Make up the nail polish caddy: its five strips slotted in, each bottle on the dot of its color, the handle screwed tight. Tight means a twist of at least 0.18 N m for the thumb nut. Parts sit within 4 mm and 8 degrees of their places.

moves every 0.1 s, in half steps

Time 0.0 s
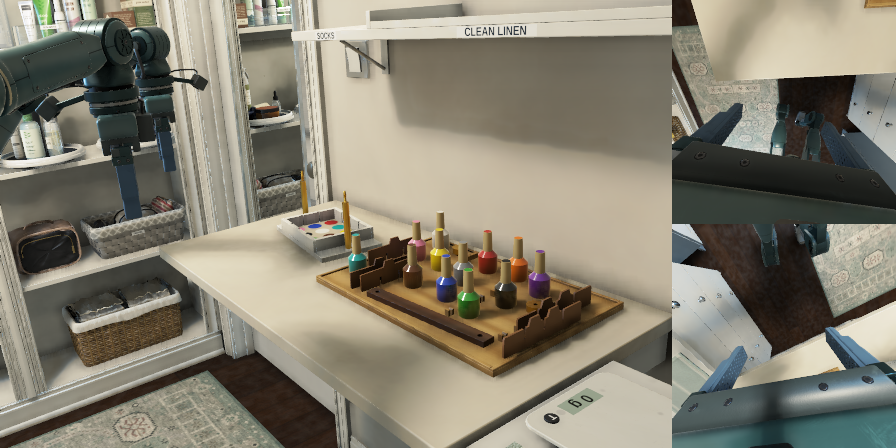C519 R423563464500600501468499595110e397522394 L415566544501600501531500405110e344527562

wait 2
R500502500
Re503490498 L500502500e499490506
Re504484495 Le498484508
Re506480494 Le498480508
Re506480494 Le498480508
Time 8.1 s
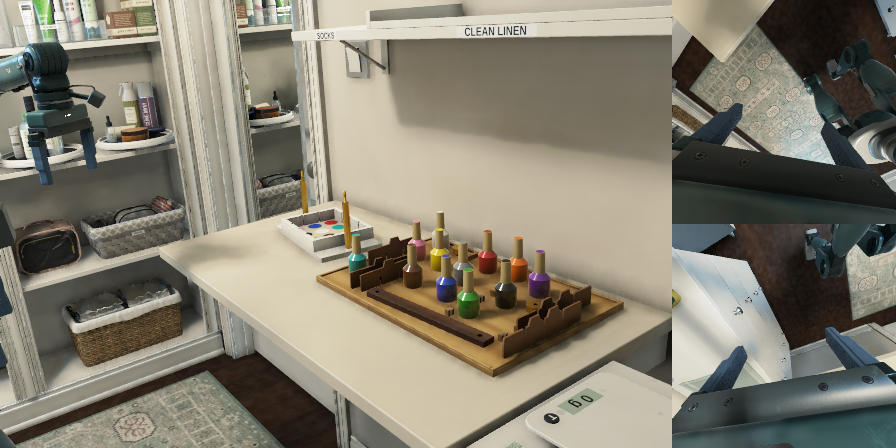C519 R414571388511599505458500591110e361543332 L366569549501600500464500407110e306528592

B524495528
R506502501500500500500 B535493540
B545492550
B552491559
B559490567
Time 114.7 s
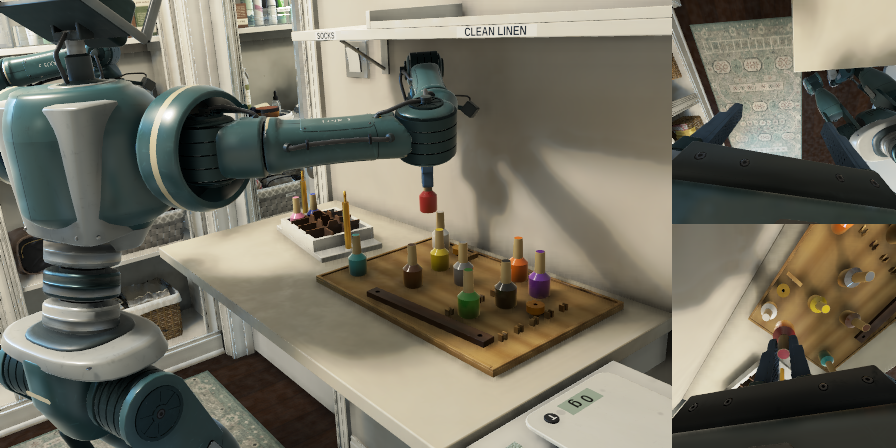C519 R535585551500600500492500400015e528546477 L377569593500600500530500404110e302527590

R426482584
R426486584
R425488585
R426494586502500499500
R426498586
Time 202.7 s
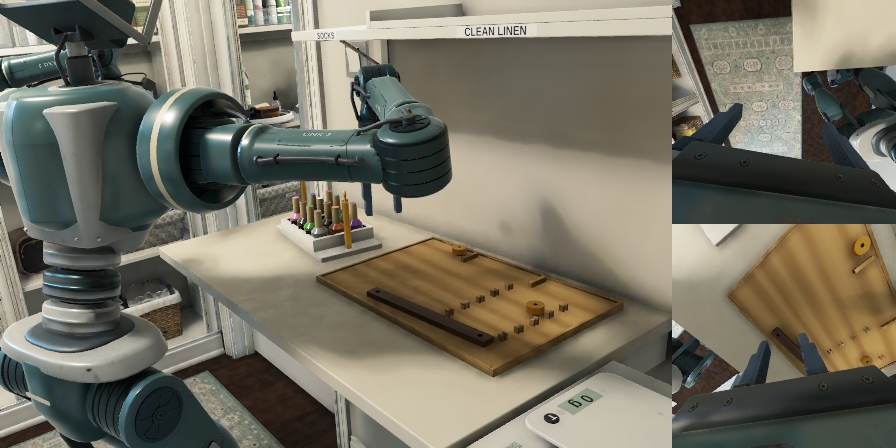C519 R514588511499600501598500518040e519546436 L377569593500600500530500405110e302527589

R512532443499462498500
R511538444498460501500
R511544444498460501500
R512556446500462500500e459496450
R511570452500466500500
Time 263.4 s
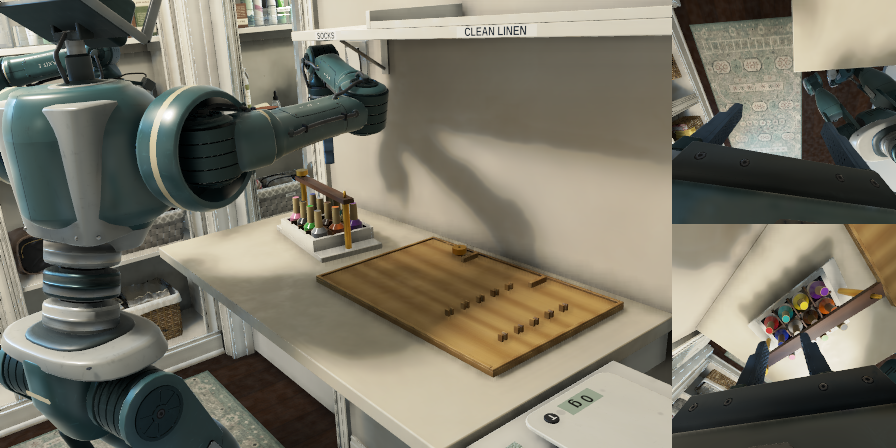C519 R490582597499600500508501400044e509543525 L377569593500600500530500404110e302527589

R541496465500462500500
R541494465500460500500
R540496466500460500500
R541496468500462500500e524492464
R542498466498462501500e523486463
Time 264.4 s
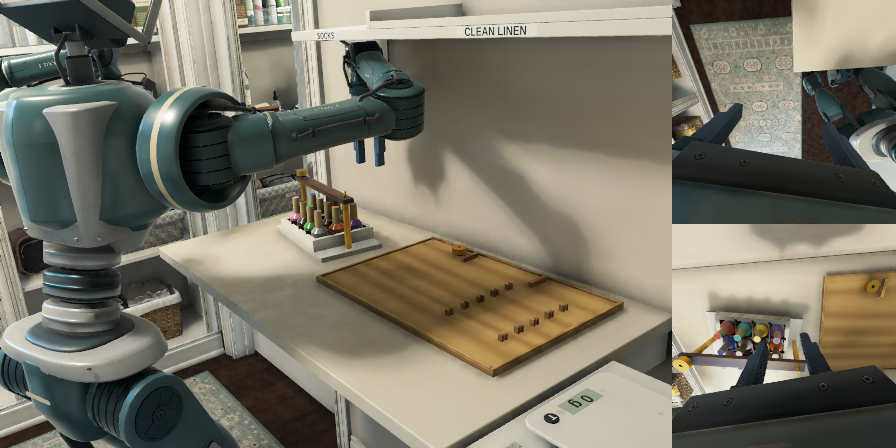C519 R512581578499600501572501430044e522542505 L377569593500600500530500404110e302527589

R542500466500460500500
R542504466500462500500
R541508465500462500500
R541512465500460500500
R540516466499462498500
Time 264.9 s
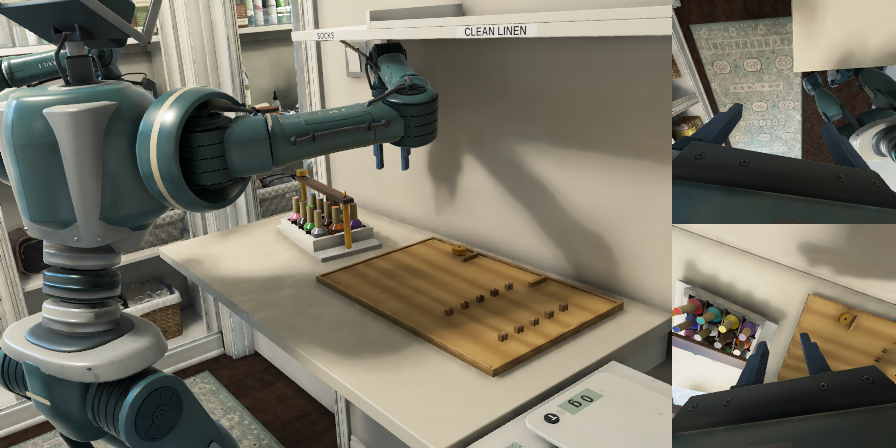C519 R523583569499600501592501461044e526544495 L377569593500600500530500404110e302527589

R540520466497462499500
R541522465498460501500
R542522466500460500500
R541522468500462500500
R540526466500462500500
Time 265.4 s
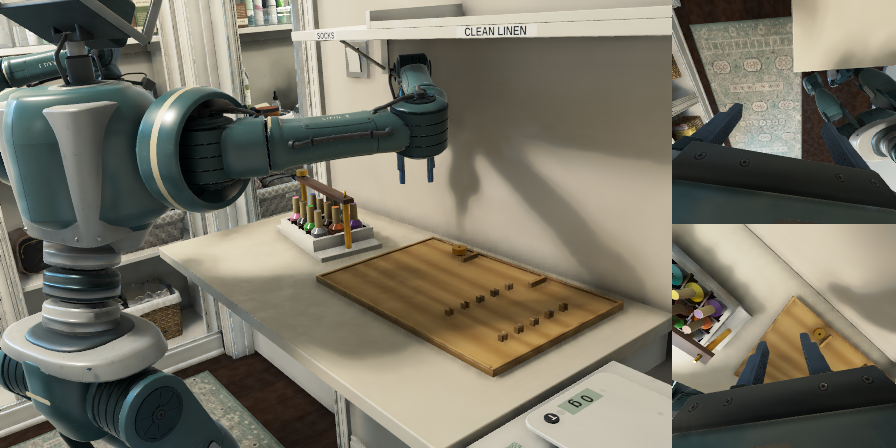C519 R534588560500600500600500496044e528546486 L377569593500600500530500405110e302527589

R541528465500462500500
R541530465500460500500
R541534465500462500500
R541540465500462500500
R541548468500462500500
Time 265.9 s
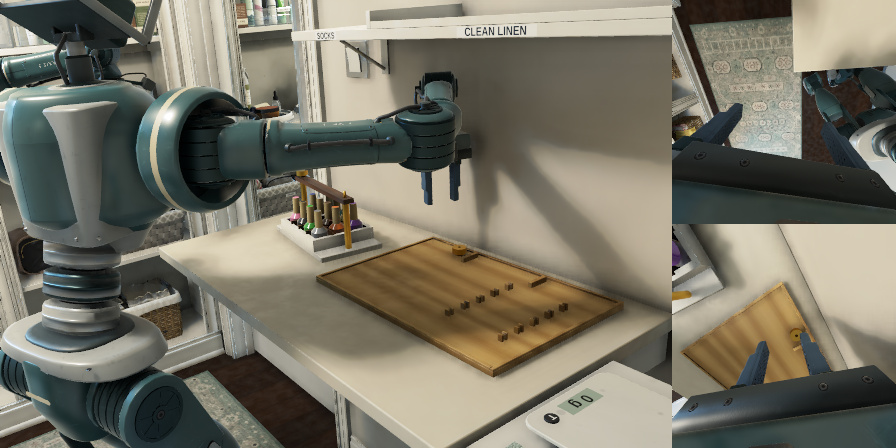C519 R545597550500600500595500531044e528549477 L377569593500600500530500405110e302527589

R538558470500464500500
R529558475500472500500
R518548483500482500500
R507530493
R502512499
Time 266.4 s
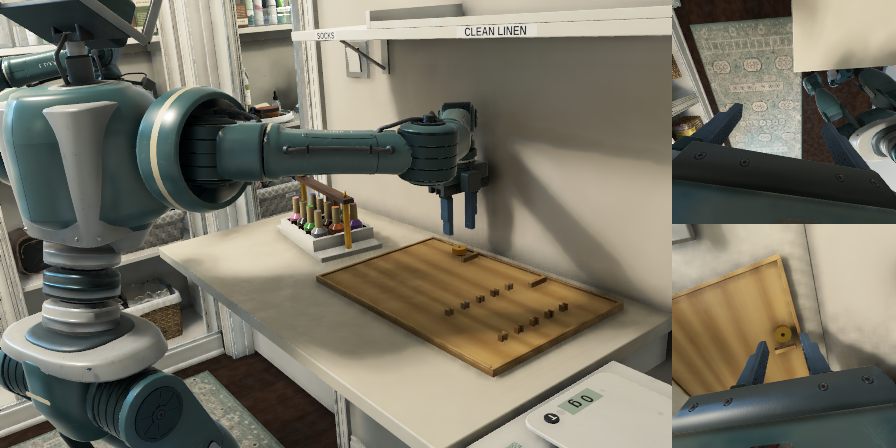C519 R552610545500600500586500551044e528553473 L377569593500600500530500405110e302527589

hold
hold
hold
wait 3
R499512498
R498526497
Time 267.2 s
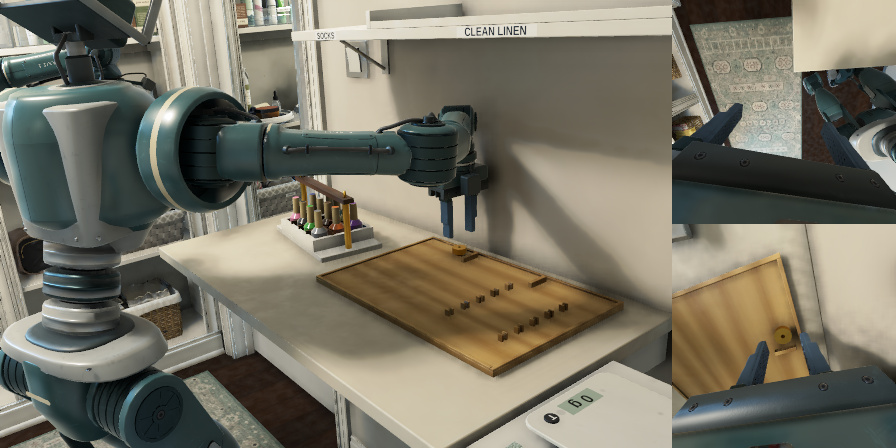C519 R552611545500600500586500551044e528554473 L377569593500600500530500404110e302527589

R499536496
R499538496
R499534498
R500526500
R500514500
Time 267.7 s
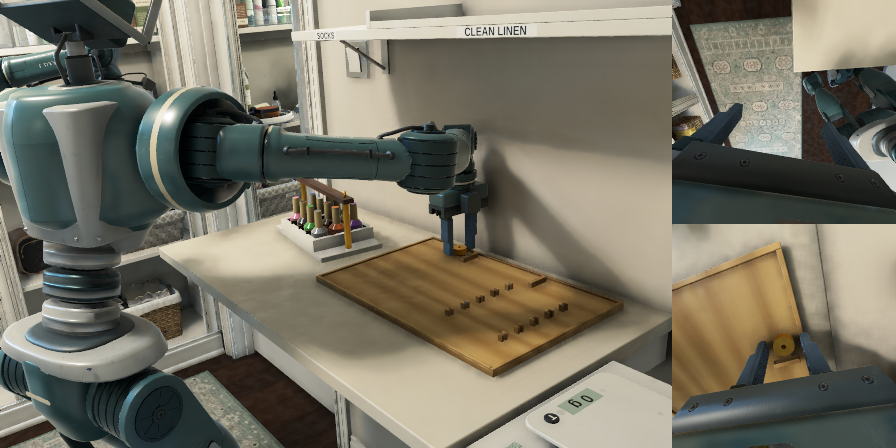C519 R552620544500600500586500550044e528556473 L377569593500600500530500404110e302527589

hold
hold
R500500500500500500460
R500500500500500500460
R500500500500500500460
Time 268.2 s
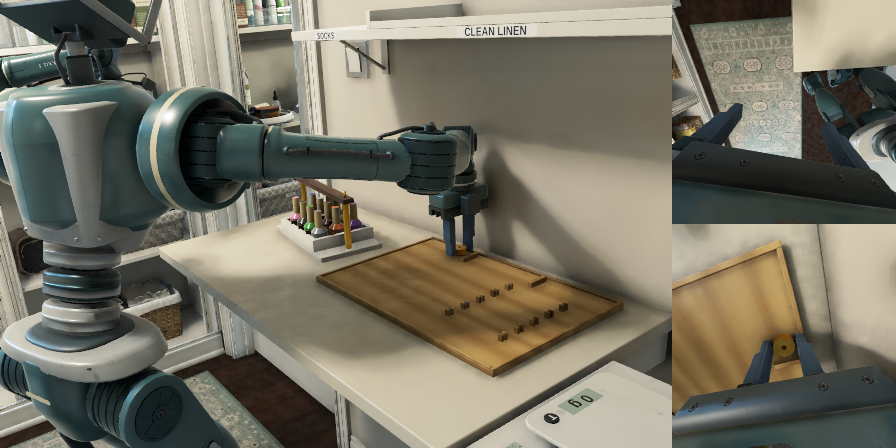C519 R551620544500600500586500550029e528557473 L377569593500600500530500404110e302527589

R500500500500500500467
hold
hold
R500496500
R498482501
R495464503500498500500
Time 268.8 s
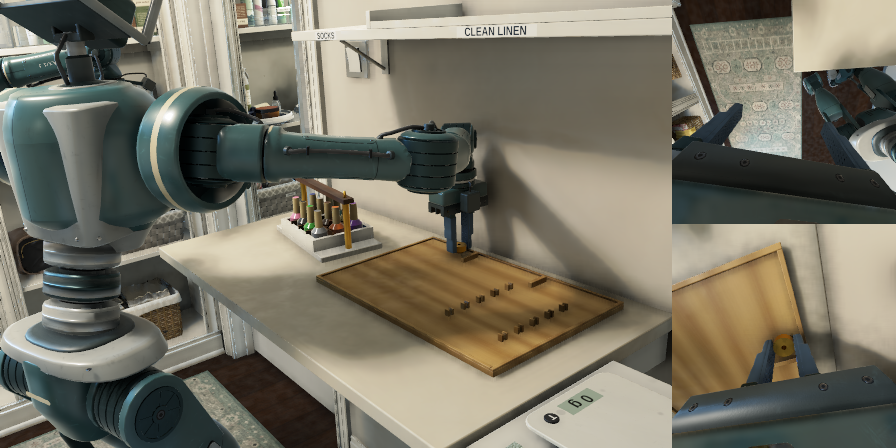C519 R551618544500600500586500551027e528556473 L377569593500600500530500404110e302527589

R478446507500494500500
R458436514500488500500
R439434520500482500500
R423434525498480501500
R414436527498478501500
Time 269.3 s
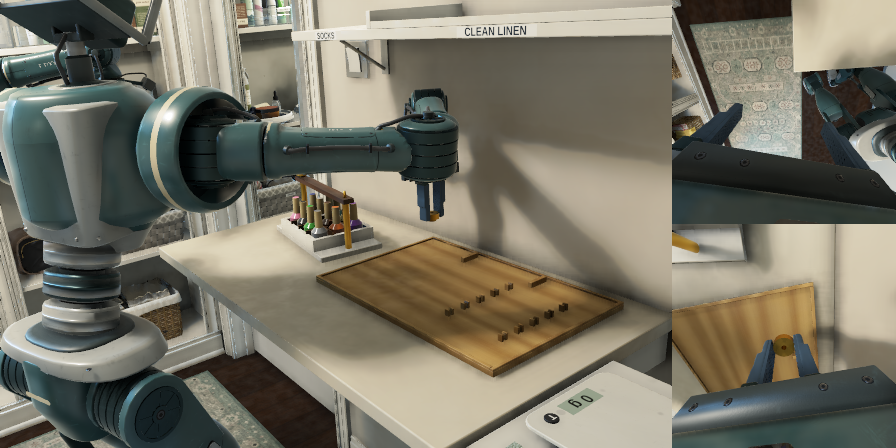C519 R537601549500600500578500562027e528552473 L377569593500600500530500405110e302527589

R411440529501476502500
R408446528501474502500
R406450529501474502500
R405456531498474501500
R405460531500474500500e494480552
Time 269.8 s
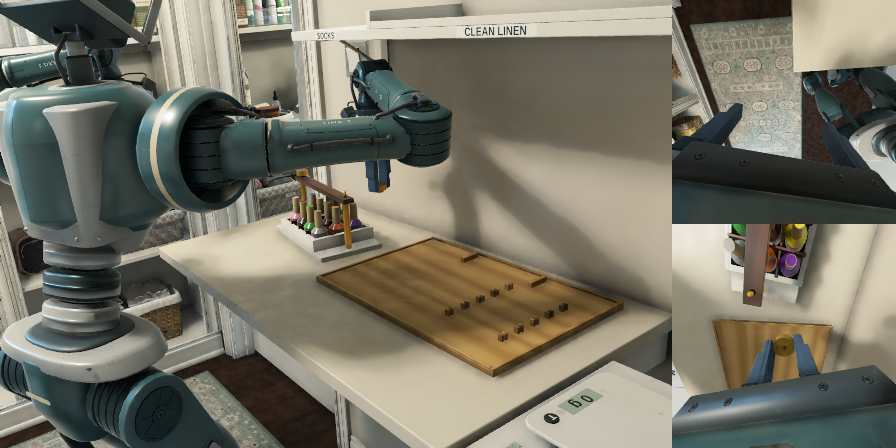C519 R511588557500600500561500579027e528548483 L377569593500600500530500404110e302527589

R411470529501476502500
R422484524501480502500
R445500518501486502500
R469510511500490500500
R486512505
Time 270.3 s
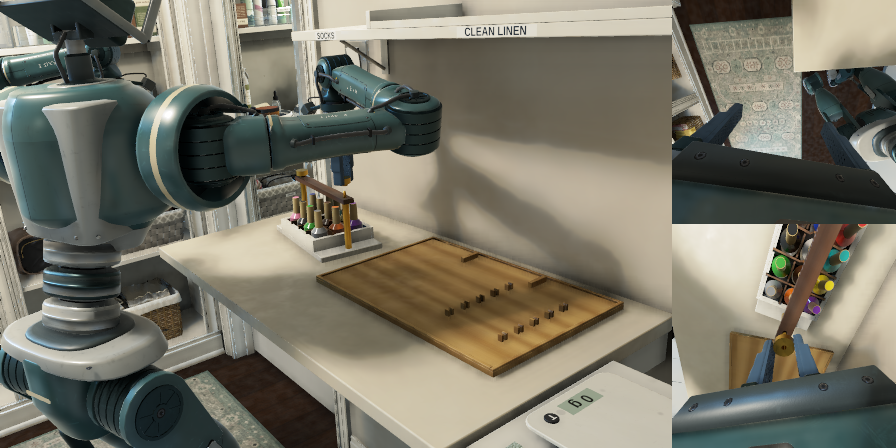C519 R496586562499600501549500587027e526547493 L377569593500600500530500404110e302526589

hold
hold
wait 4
R502502499
R503506501
R501510502
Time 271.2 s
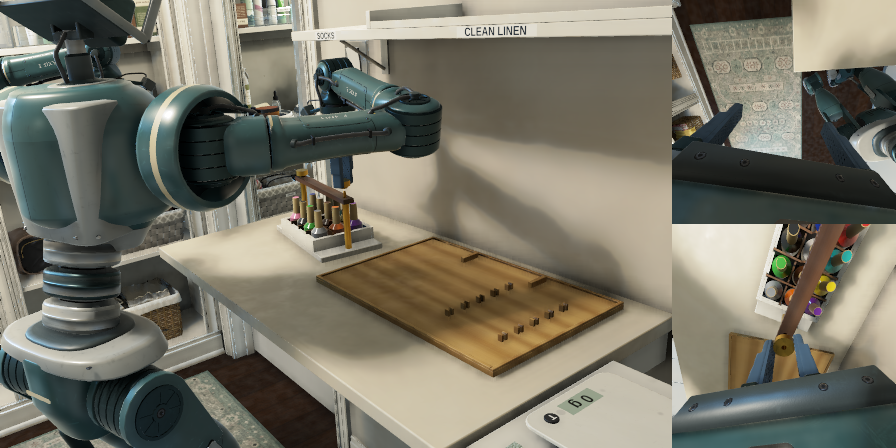C519 R496587562499600501549500587027e526547494 L377569593500600500530500404110e302526589

R501512502
R501512502
R500510500
R500510500
R500500500
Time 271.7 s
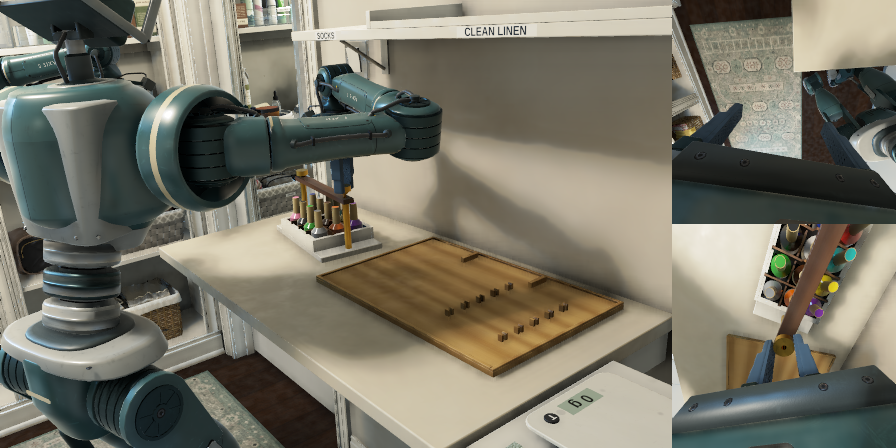C519 R496590562499600501549500587027e526548493 L377569593500600500530500404110e302526589

hold
hold
R500498500
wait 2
R500494500
R500488500
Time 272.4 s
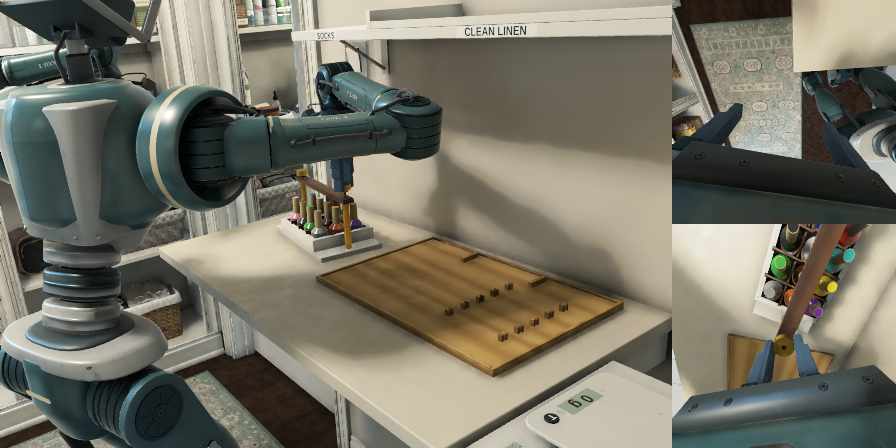C519 R496589562499600501549500587027e526548493 L377569593500600500530500405110e302526589

R500486500
R500488500
R500492500
hold
hold
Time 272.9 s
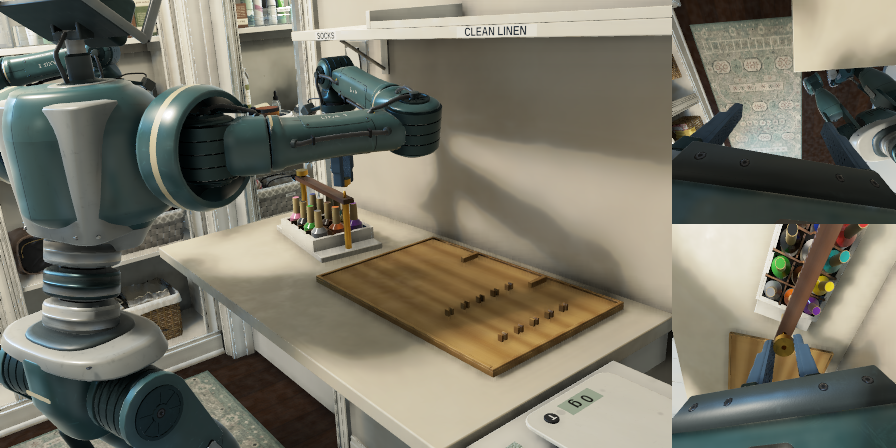C519 R497586562499600501549500587027e526547494 L377569593500600500530500404110e302526589

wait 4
R500502500
R500506500
R500510500
R500512500
R498512501
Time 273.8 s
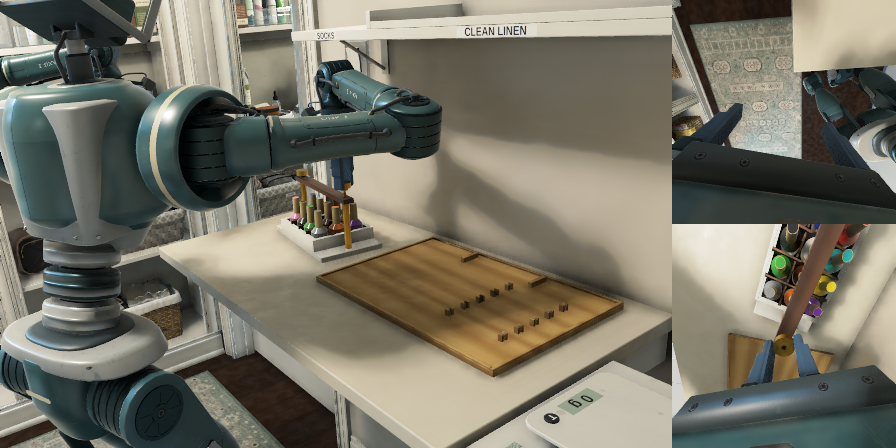C519 R496588562499600501549500587027e526548494 L377569593500600500530500404110e302526589

R500512500
R500512500
R500500500
hold
hold
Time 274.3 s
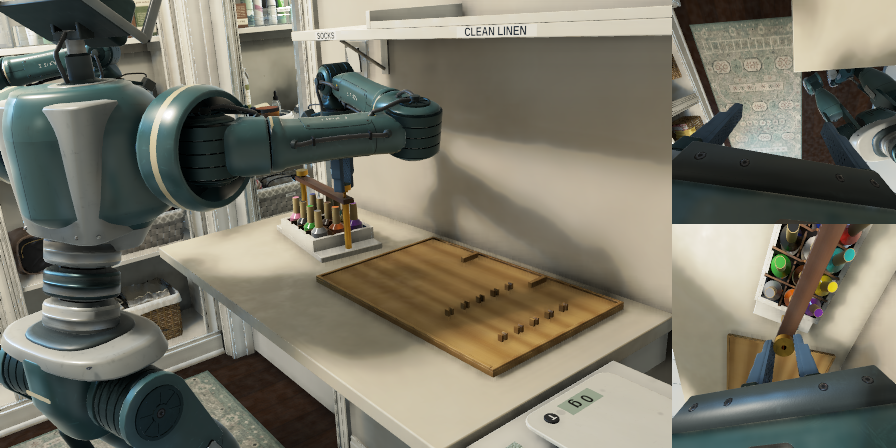C519 R496589562499600501549500587027e526548494 L377569593500600500530500404110e302526589

hold
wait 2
R500492500
R500486500
R500486500
R500488500
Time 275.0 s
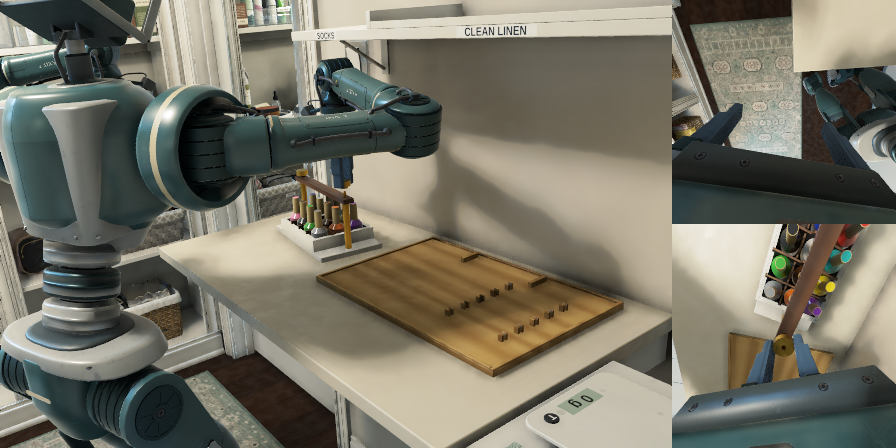C519 R496587562499600501549500587027e526547494 L377569593500600500530500405110e302526589

hold
hold
R500500500
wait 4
R500502500
R500506500
R500510500
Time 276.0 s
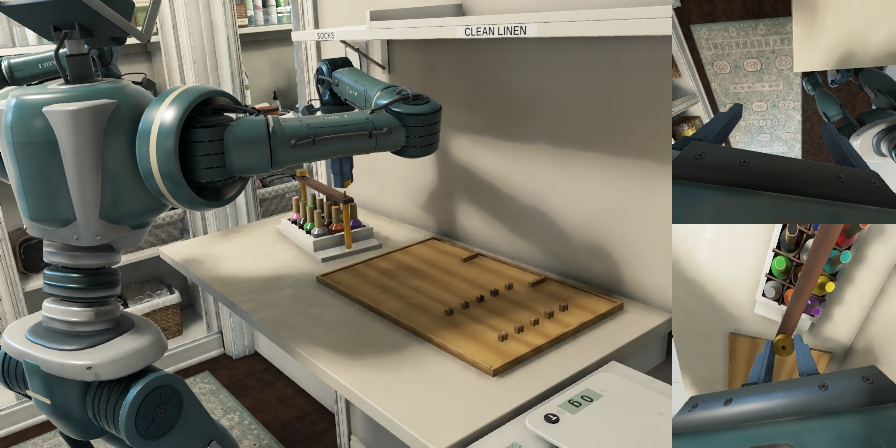C519 R496587562499600501549500587027e526547494 L377569593500600500530500404110e302526589

R500512500
R500512500
R500512500
R500512500
R500500500
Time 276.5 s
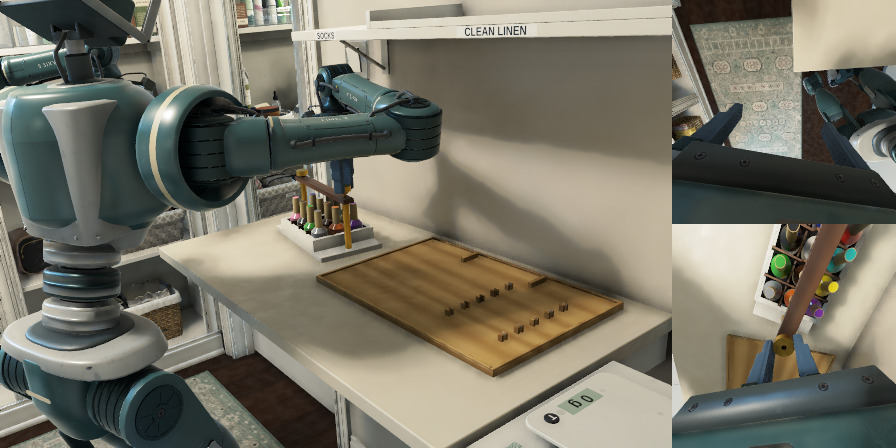C519 R496590562499600501549500587027e526549493 L377569593500600500530500404110e302526589

hold
hold
hold
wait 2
R501492502
R501486502
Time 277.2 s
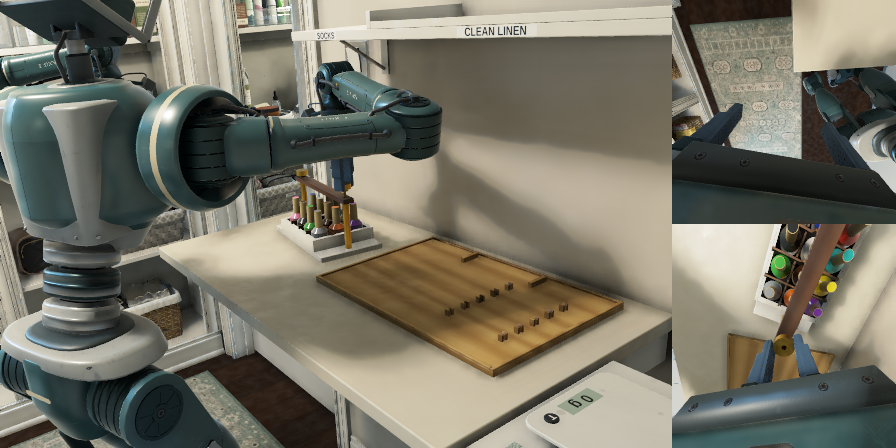C519 R497588562499600501549500587027e526548494 L377569593500600500530500405110e302526589

R500484500
R500488500
hold
R500498500
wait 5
R500502500
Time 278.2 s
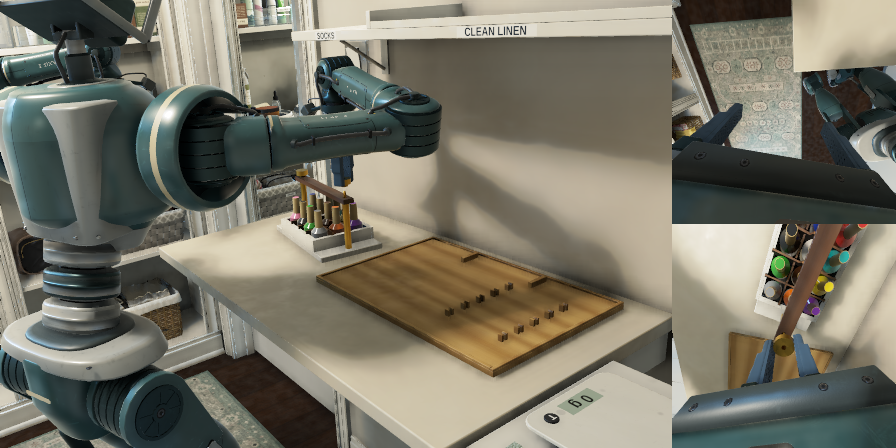C519 R497586562499600501549500587027e526547494 L377569593500600500530500404110e302526589

R499506498
R499510498
R499508498
hold
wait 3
R501500502
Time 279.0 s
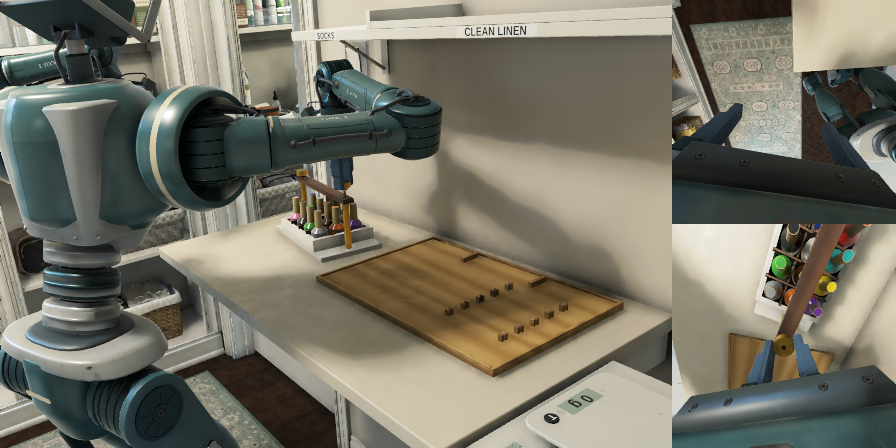C519 R496588562499600501549500587027e526548494 L377569593500600500530500404110e302526589

R501502502
R501504502
R500506500
R500508500
R500510500
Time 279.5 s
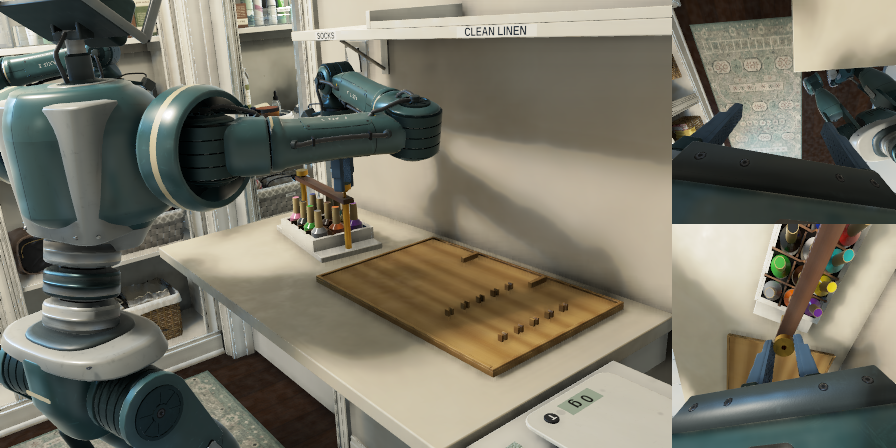C519 R496589562499600501549500587027e526548494 L377569593500600500530500404110e302526589

R500510500
R500516500
R500512500
hold
hold
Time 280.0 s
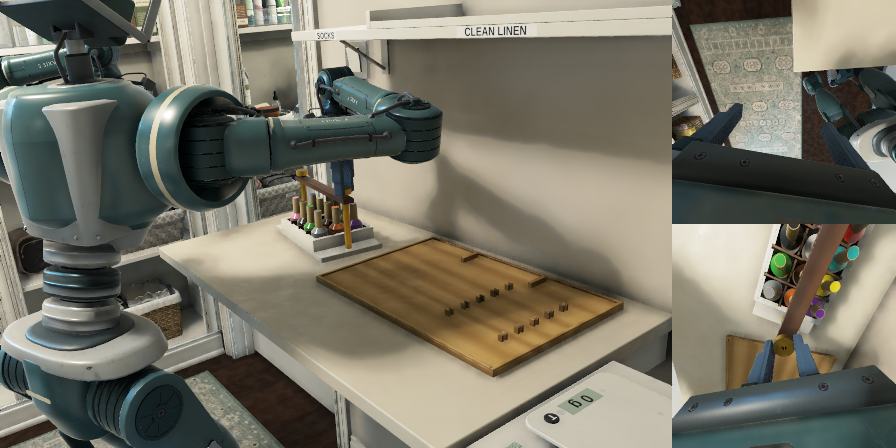C519 R496591562499600500549500587027e526549493 L377569593500600500530500404110e302526589

R499504503500504500500
R499504503500526500500
R499504503500552500500
R499504503500576500500
R499504503501594497500
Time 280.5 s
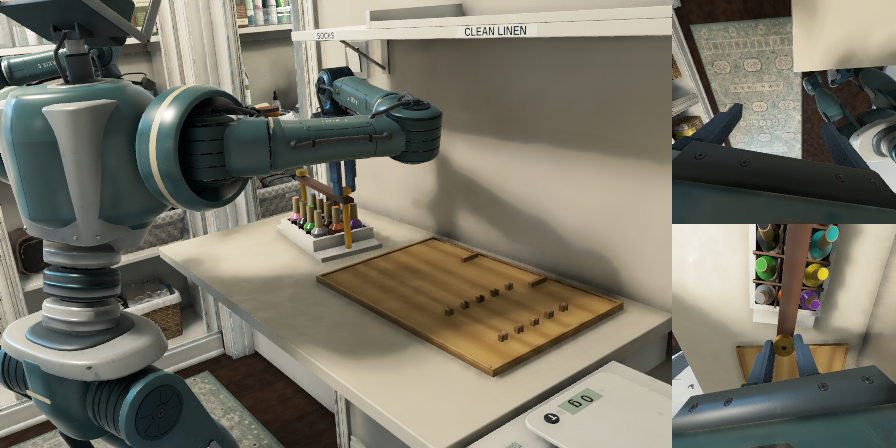C519 R497591562499600500575501566027e526550493 L377569593500600501530500404110e302526589

R499504503499604498500
R498504501500606500500
R498504501502604499500
R498502501502604499500e500496500
R498502501500606500500
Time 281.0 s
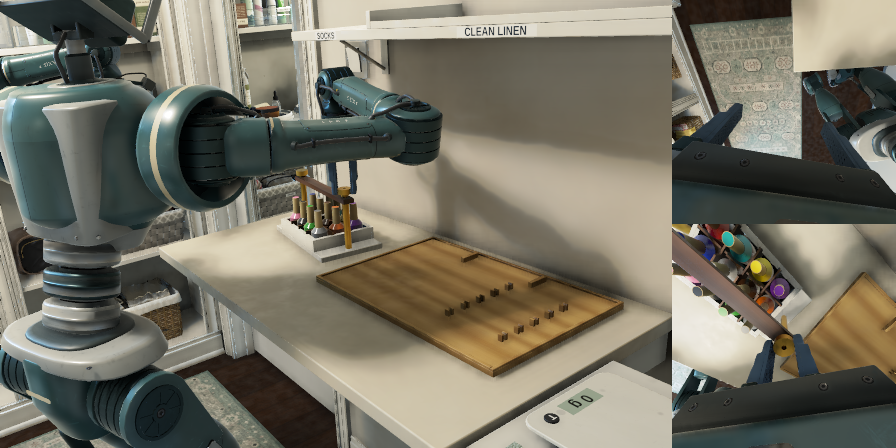C519 R497591562499600500599501487027e526550494 L377569593500600500530500405110e302526589

R498502501500606500500
R498502501500604500500
R498502501500604500500
R498502501500604500500
R498502501500604500500
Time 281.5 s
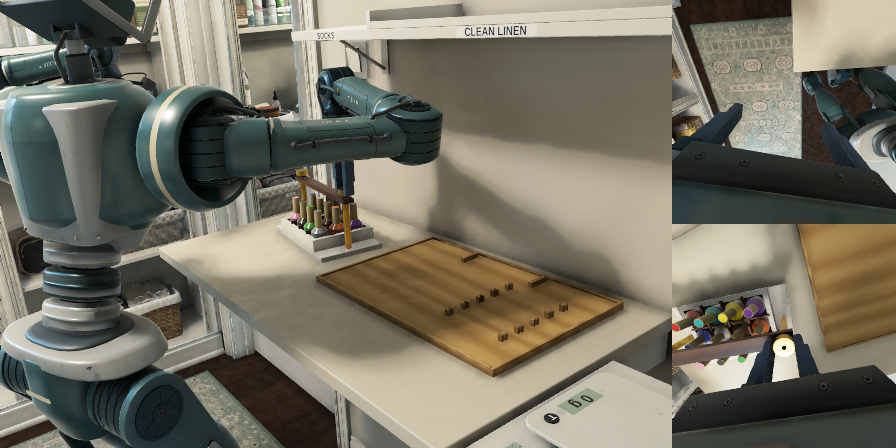C519 R497591562499600500538501408027e526550493 L377569593500600500530500405110e302526589

R498502501500606500500e500496500
R498502501499606498500
R498502501499604498500
R499502503500602500500
R499502503500588500500
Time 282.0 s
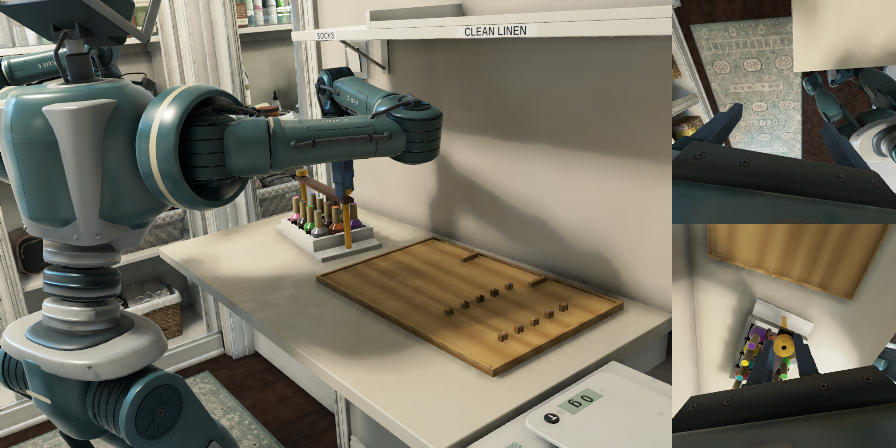C519 R497591562499600500447500415027e526550493 L377569593500600501530500404110e302526589

R499502503500568500510
R499502503500540500500
R498502501500518500500
hold
hold
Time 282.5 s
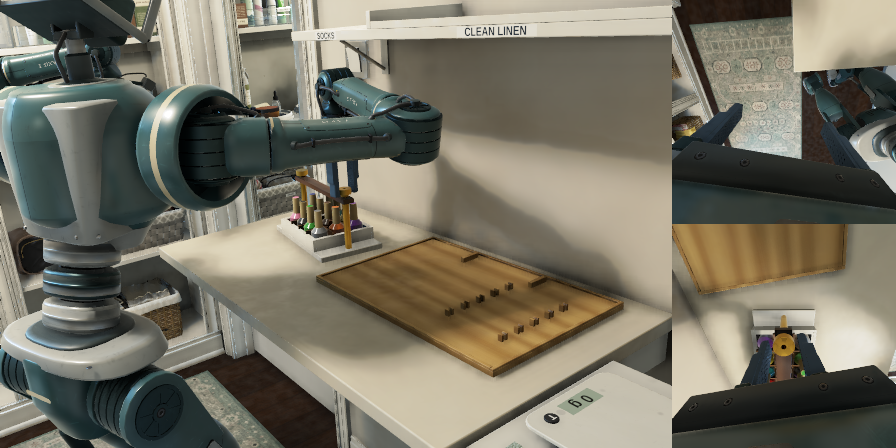C519 R496592562499600501422500437037e526550494 L377569593500600500530500405110e302526589

hold
hold
hold
R500500500500474500500
R500500500500446500500
R500500500500422500500
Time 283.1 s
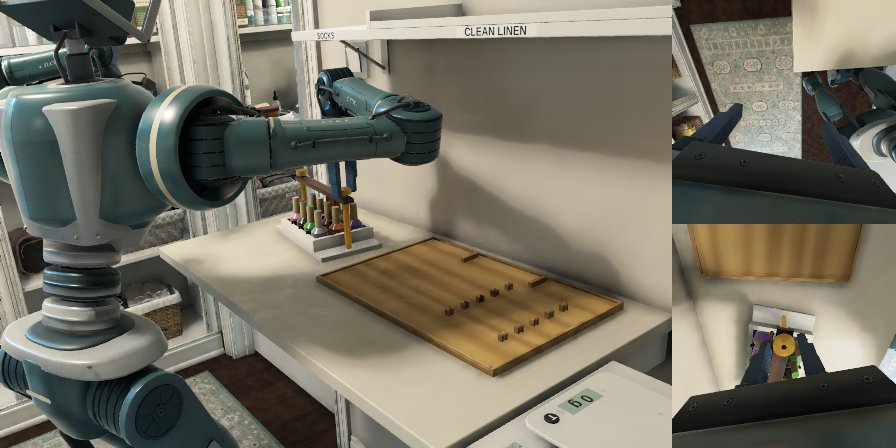C519 R496592562499600501441500419037e526550493 L377569593500600500530500404110e302526589

R500500500500406500500e500496500
R500500500500398500500
R500500500500396500500
R500500500500394500500
R500500500500396500500
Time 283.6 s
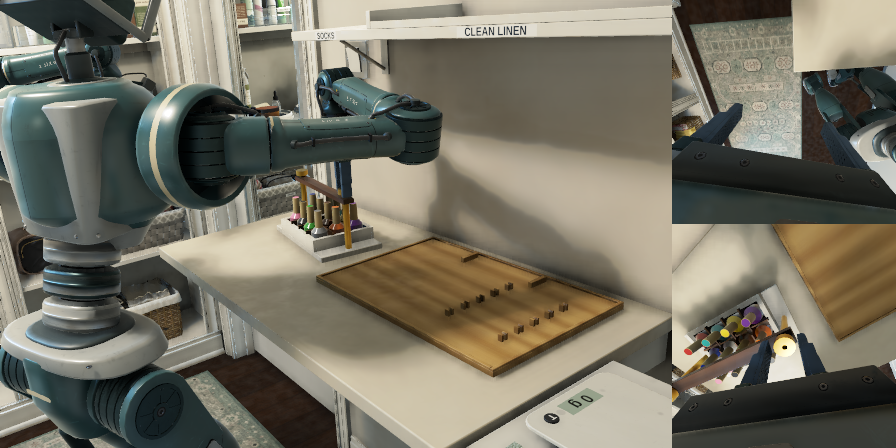C519 R496591562499600500531501405037e526550494 L377569593500600500530500404110e302526589

R500500500500396500500
R500500500500396500500
R500500500500396500500
R500500500500396500500
R500500500498396501500e499494503
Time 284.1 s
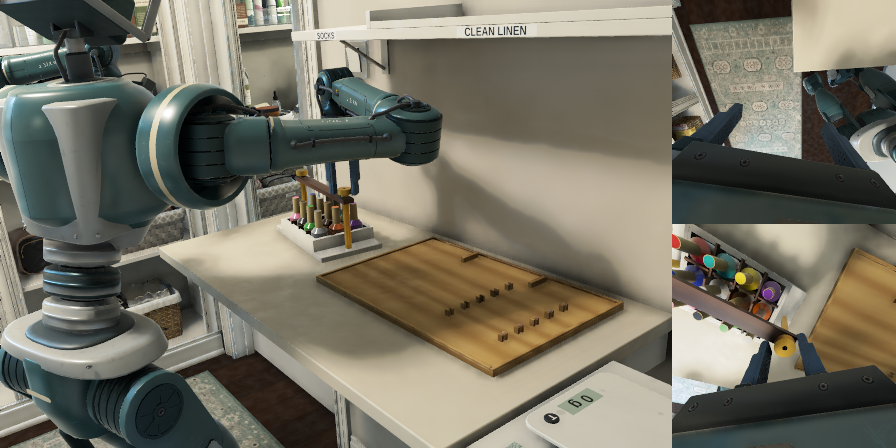C519 R496591562500600500596501471037e526550494 L377569593500600500530500404110e302526589

R500500500498396501500
R501500502500396500500
R500500500501396502500
R500500500501396502500
R500500500500396500500
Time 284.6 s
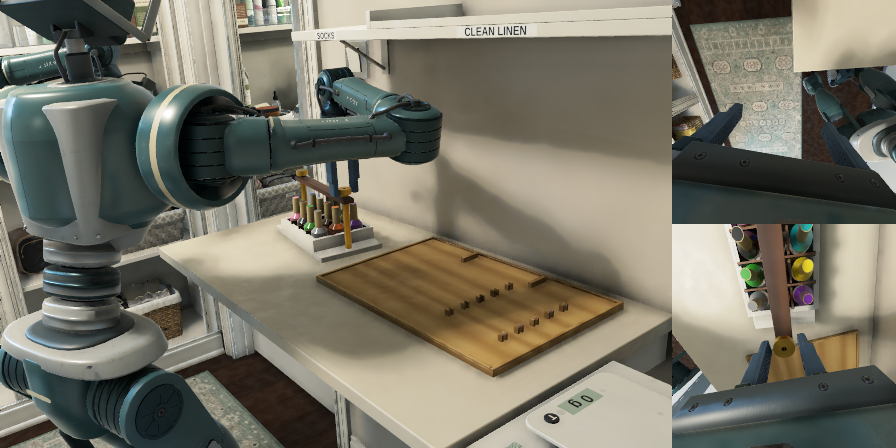C519 R496591562499600500585501553037e526550494 L377569593500600500530500404110e302526589

R500500500500396500500
R500500500500396500500
R502500499500396500500
R500500500500396500500
R500500500500396500500e500496500
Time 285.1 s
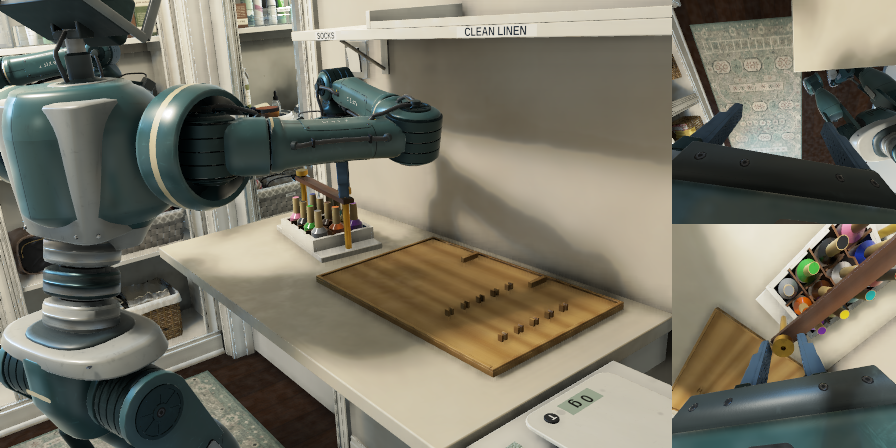C519 R496591562500600501496499600037e526550493 L377569593500600500530500404110e302526589

R500500500500396500500
R500500500500394500500
R500500500498396501500
R500500500498396501500
R500500500500396500500
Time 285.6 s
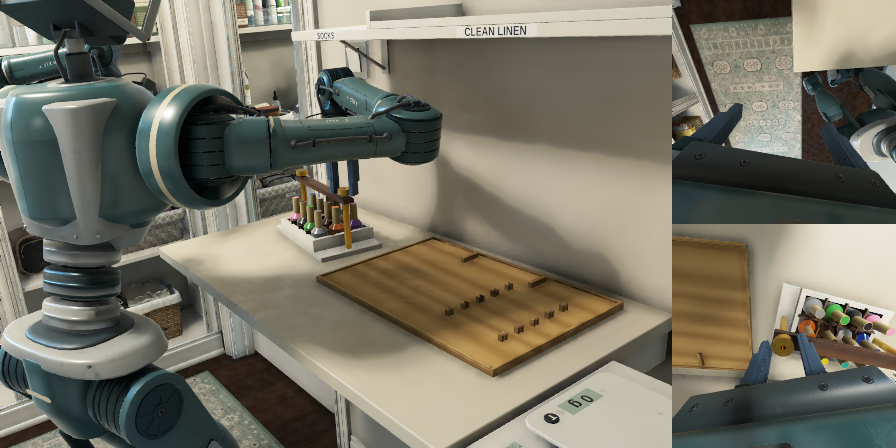C519 R496591562499600500421499561037e526550494 L377569593500600500530500404110e302526589

R500500500500396500500
R500500500500400500500
R500500500500412500500
R500500500500432500463e502494496
R500500500500464500500
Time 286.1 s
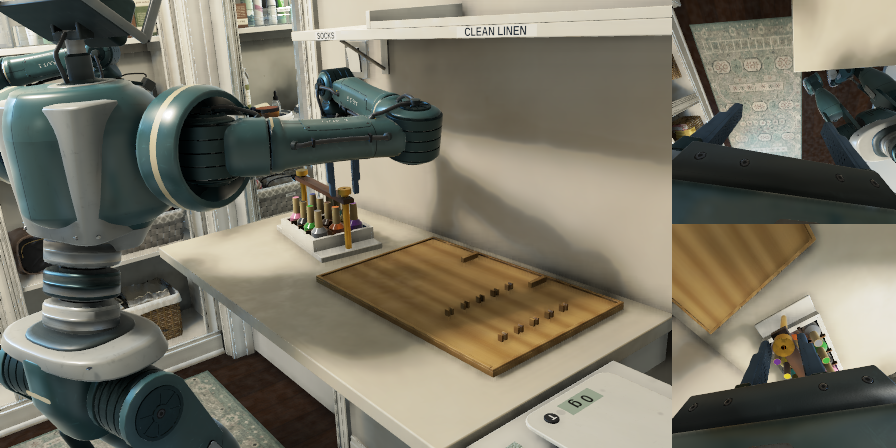C519 R496592562499600501402500479032e526550493 L377570593500600500530500405110e302527589

R500500500500496500500
R500500500500528500500
R500500500500556500500
R500500500500584500500
R500500500500602500500
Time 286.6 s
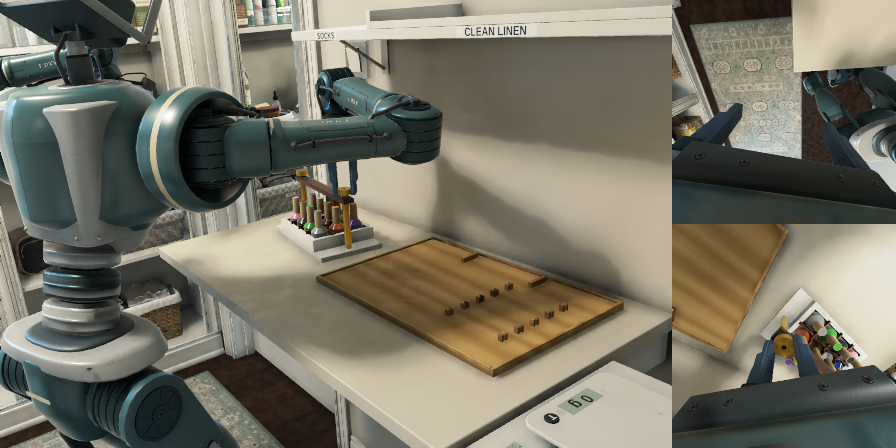C519 R497592562499600501401499516027e526550493 L377569593500600500530500404110e302527589

R498500501500608500500
R498500501500610500500
R498500501500610500500
R498500501500610500500e500494500
R498500501500610500500
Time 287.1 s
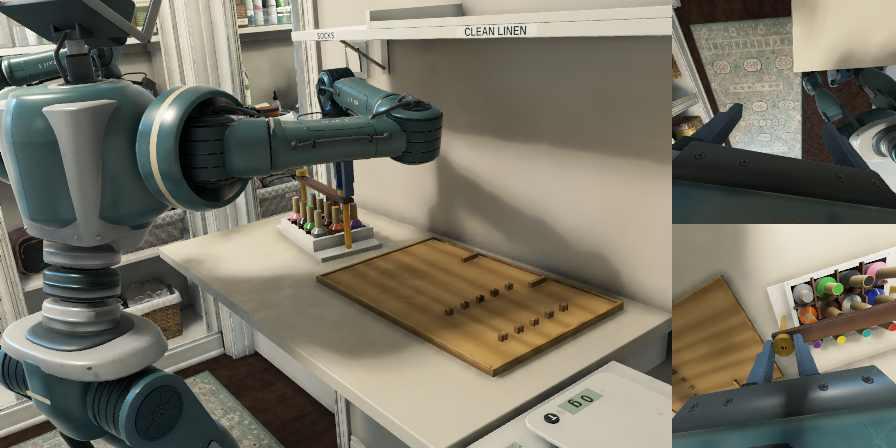C519 R497592562499600501470499595027e526550493 L377569593500600500530500404110e302526589

R498500501500610500500
R498500501500612500500
R497500502499612498500
R497500502499610498500
R497500502500610500500
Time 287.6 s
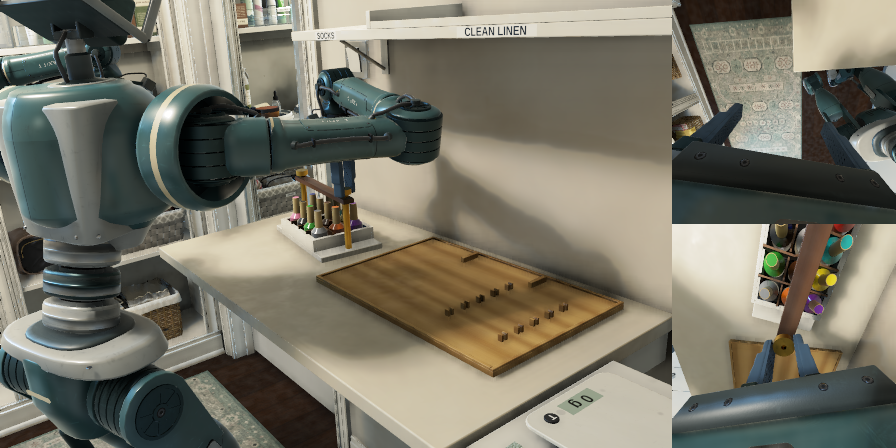C519 R497592562500600500558500581027e526550494 L377569593500600500530500404110e302526589

R498500504500610500500
R498500504502610499500e499494503
R498500504502610499500
R498500504502610499500
R498500504502612499500
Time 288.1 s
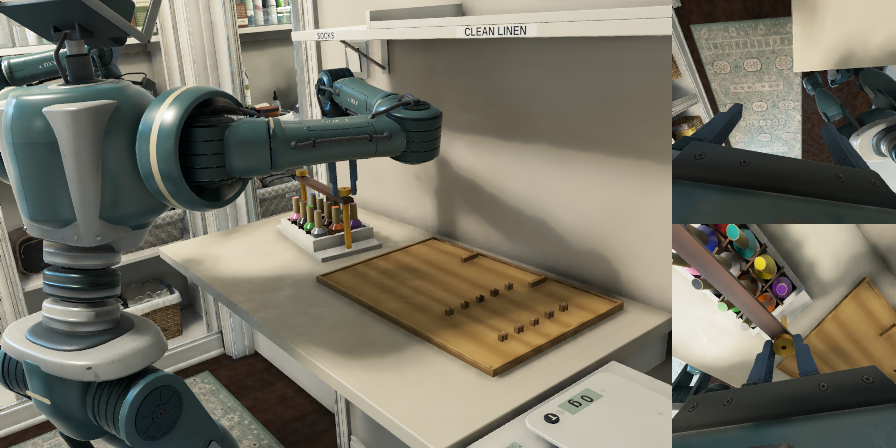C519 R497592562499600500599501484027e526550494 L377569593500600501530500404110e302527589

R499500503502612499500
R501498504502610499500
R501498504502610499500
R501498504501612497500
R501498504501612497500e499494503
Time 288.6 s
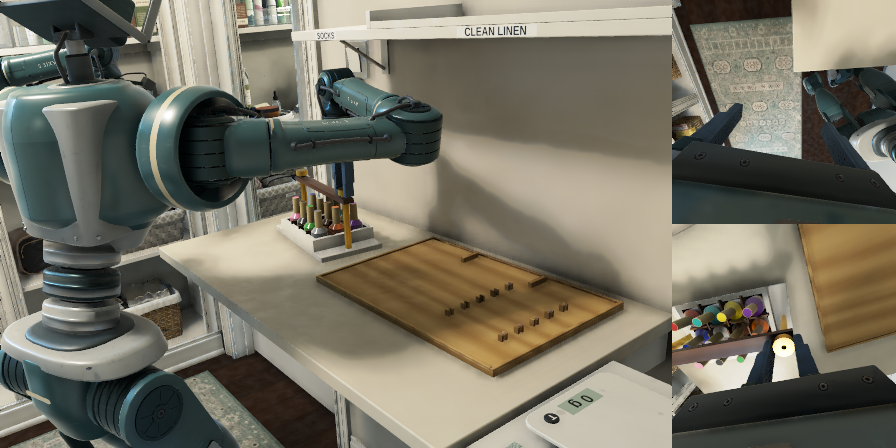C519 R496592562499600500538501407027e526550493 L377569593500600501530500404110e302527589

R499498503501612497500
R501498502502610499500
R501498502500610500500
R501498502500608500500
R501498502502592499500
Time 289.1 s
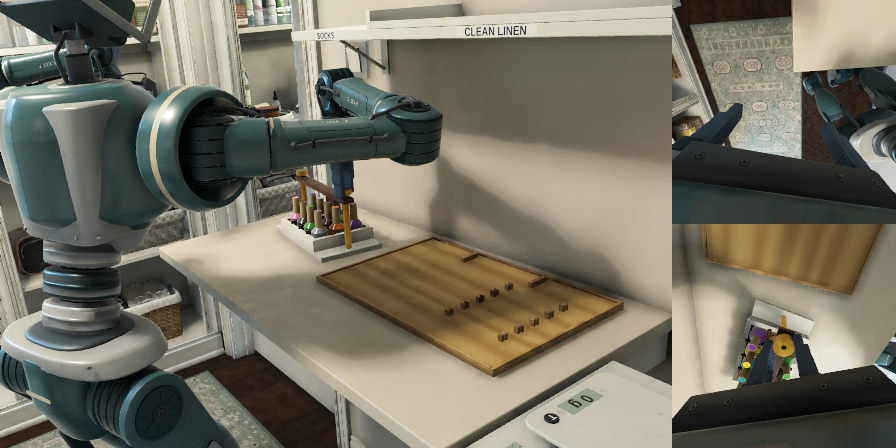C519 R496592562499600501443500418027e526550493 L377569593500600500530500404110e302526589

R501498502500572500510
R501498502500542500500
R501498502500518500500
hold
hold
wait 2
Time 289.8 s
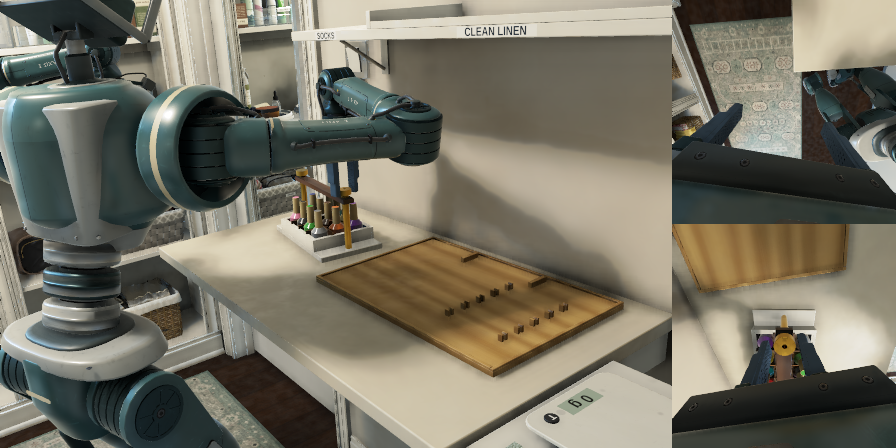C519 R497591562499600501423499436037e526550493 L377569593500600500530500404110e302527589

R499500498500472500500e500494500
R499500498500442500500
R500500500502416499500
R500502500500400500500
R500500500500390500500
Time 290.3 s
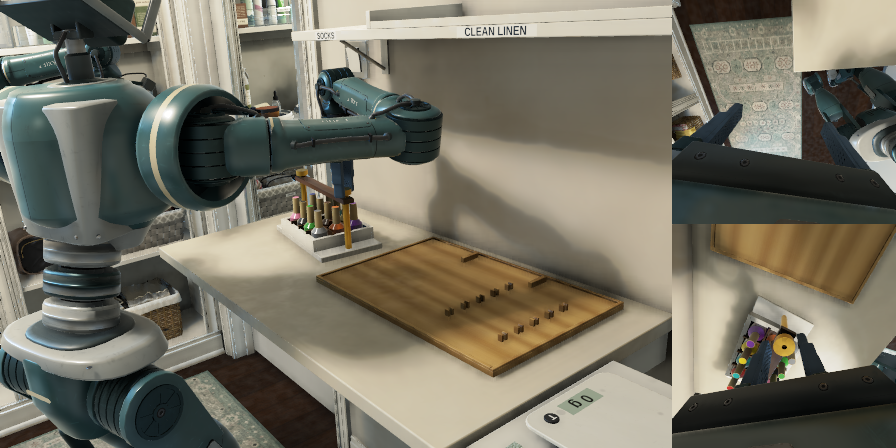C519 R496592562499600501469500405037e526550493 L377569593500600500530500404110e302526589

R500500500500388500500
R500500500500390500500
R500500500500390500500
R500500500500390500500e500496500
R500500500500388500500
